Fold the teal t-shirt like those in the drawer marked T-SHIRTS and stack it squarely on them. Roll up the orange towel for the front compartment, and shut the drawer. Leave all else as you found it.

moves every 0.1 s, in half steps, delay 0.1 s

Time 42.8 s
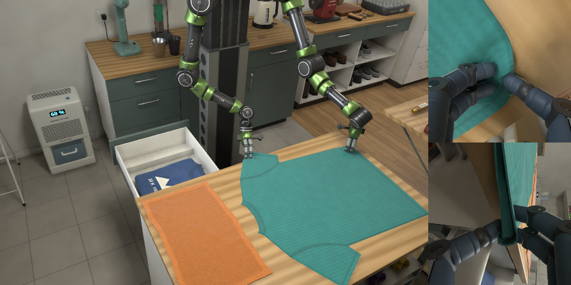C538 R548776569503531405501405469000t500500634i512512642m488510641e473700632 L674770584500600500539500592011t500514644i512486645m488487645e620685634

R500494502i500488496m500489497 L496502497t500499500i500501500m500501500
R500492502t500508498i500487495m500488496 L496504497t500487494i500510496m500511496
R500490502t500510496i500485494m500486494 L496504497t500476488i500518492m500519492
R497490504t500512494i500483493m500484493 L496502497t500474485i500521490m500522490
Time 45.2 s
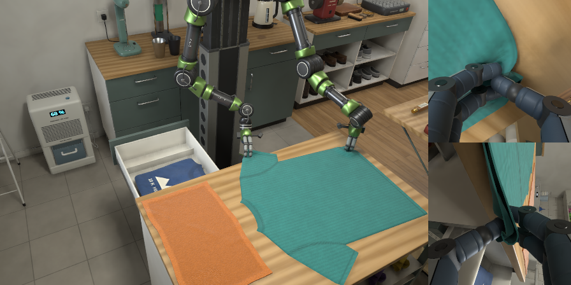C538 R547773570503531405501405469000t500500638i512508645m488508644e470699632 L673768583499600497538503592000t500500638i512494645m488499642e619687636

R489496512504500499500 L489492516496498501500
R487496516504500499500 L487492522496498501500
R484496517504500499500 L485494525
R481496521504500501500 L484494529496498501500
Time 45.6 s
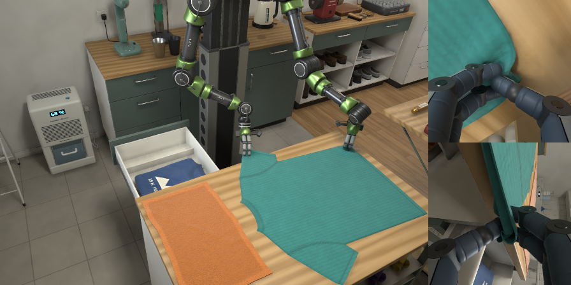C538 R546773572503533406501406467000t500500638i512508645m488508644e468699632 L671767585498600495537505593000t500500638i512494645m488499642e617690640

R481496523504500501500 L481496531496498501500
R483498521504500501500 L482498527
R489498514 L488498518498500502500
hold
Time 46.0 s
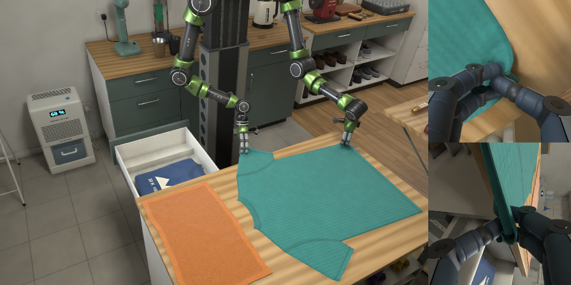C538 R543772575503536407501407464000t500500638i512508645m488508644e464698632 L668766590497600493536508593000t500500638i512494645m488499642e613693646

hold
hold
hold
hold
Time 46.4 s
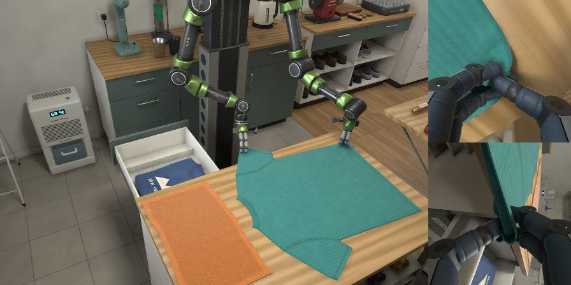C538 R542772576503536407501407464000t500500638i512508645m488508644e464698632 L668766591497600492536508593000t500500638i512494645m488499642e612694647

hold
R499498504 L499498504
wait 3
R492500509502500500500 L491500512
R487498516 L485500523498498500500
R481498521504500499500 L481500533496498501500
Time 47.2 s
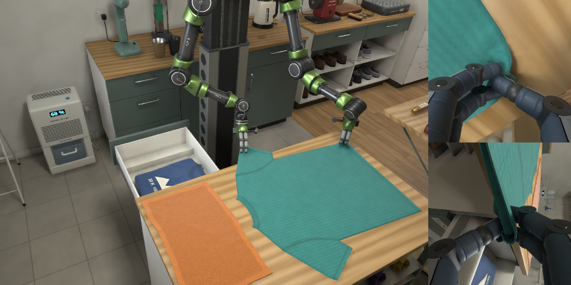C538 R542772576503536407501407464000t500500638i512508645m488508644e464698631 L668766591497600492536508593000t500500638i512494645m488499642e612694648

R479498522504500499500 L479500534
R479498522506500499500 L478500536496498501500
R481498523 L478500536
R481498523506500501500 L481500535498498502500
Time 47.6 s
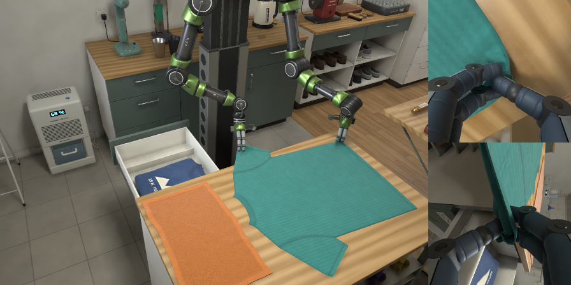C538 R539772579503539408501408461000t500500638i512508645m488508644e460697630 L664767597496599490535511593000t500500638i512494645m488499642e608697654

R481498523506500501500 L481500535498498502500
R481498523 L478500536496498501500m500515492
R481498523506500499500 L478500536496498501500
R479498524 L478502536
